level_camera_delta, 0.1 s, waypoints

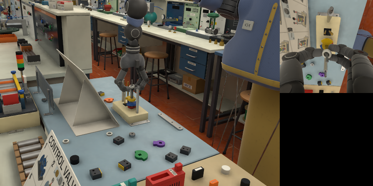R -23 440 1137, 0 100 0, 87 0 49, 11, tips 0 -20 156, 15 15 160, -15 14 159. Base. Camera 567, 1 37 93, 100 -3 0

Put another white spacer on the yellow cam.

R501530502500500499491t500506501i500496499m500497499 B500500500
